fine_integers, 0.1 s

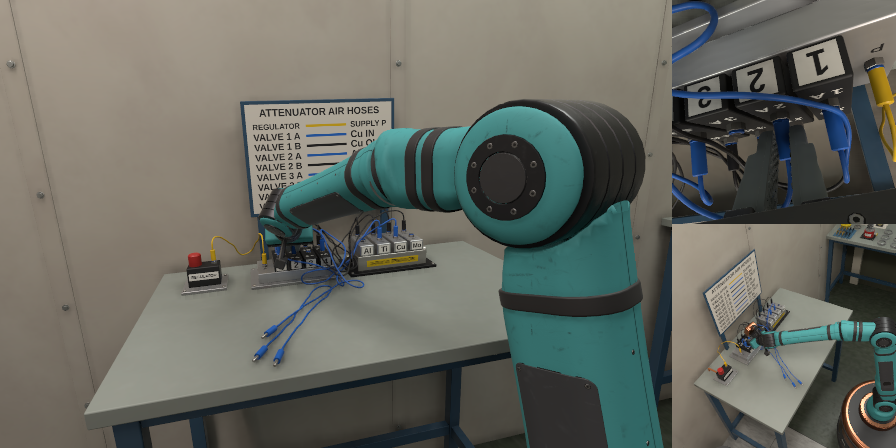R 879 149 90, 79 -20 -58, 23 97 -2, 11. Camera -80 308 380, 93 -27 -24, -29 -96 -4
87938,14946,8990,2493,21819,-1512,1080

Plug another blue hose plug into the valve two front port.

87952,14946,9113,2506,21775,-1477,0
